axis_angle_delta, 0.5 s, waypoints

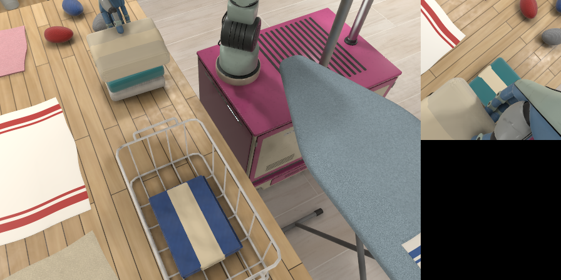R 734 103 1106, -2 77 -64, 15 -63 -76, 28, tips 14 13 106, 17 54 106, 3 53 106, -11 49 103, -23 47 92. Camera 835 824 1643, -25 -50 -83, -90 45 0

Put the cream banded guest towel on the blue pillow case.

position: 0.9 19.3 1.1; rotation: 0.70 -0.34 0.64 2.4; gripper: 1.2; thumb: -0.2 1.2 -0.2; index: 0.0 -0.4 0.0; middle: 0.0 -0.2 0.0; ring: 0.0 -0.4 -0.1; little: 0.0 0.0 0.0
